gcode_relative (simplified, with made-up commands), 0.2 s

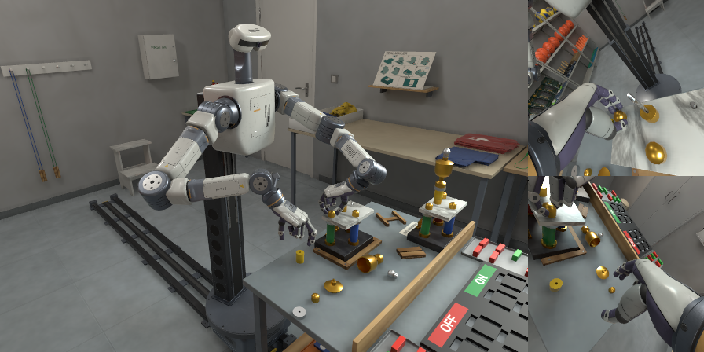R 449 -321 172, -1 0 -100, 97 26 -1, 74, tips 15 4 124, 23 92 126, 6 93 125, -10 40 66, -21 39 59. L 483 -93 170, -12 -2 -99, 99 8 -12, 21, tips 21 -30 124, 25 -66 125, 5 -67 126, -10 -43 56, -22 -42 51. Base. Camera 870 -1145 775, -50 78 -38, 85 53 -3

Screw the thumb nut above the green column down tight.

T1 G91 G1 X34.2 Y-15.7 Z-34.6 A-0.2 B-0.1 C0.0 S54.0
T1 M100 (thumb) 0.0 9.0 -0.1
T1 M100 (index) -0.2 -10.1 0.2
T1 M100 (middle) 0.0 -8.4 0.0
T2 G91 G1 X-0.2 Y3.4 Z31.7 A0.3 B0.0 C1.6 S39.1
T2 M100 (thumb) -3.6 7.1 0.2
T2 M100 (index) -0.4 -3.8 0.0
T2 M100 (middle) 0.5 -3.5 -0.5
T2 M100 (ring) 0.1 0.2 3.2
T2 M100 (little) 0.0 1.4 4.5
